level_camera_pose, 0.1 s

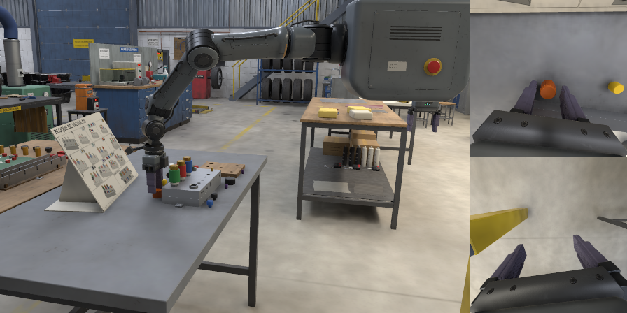R 800 280 1749, 0 100 0, -100 0 5, 94. L -273 449 1401, 0 100 0, 22 0 97, 47. Base. Camera 485, 0 23 97, 100 -2 0
R700570687500600500400500505094 L432612600500600500522500597047 B500500500

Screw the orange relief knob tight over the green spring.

L432616600500600500522500597047
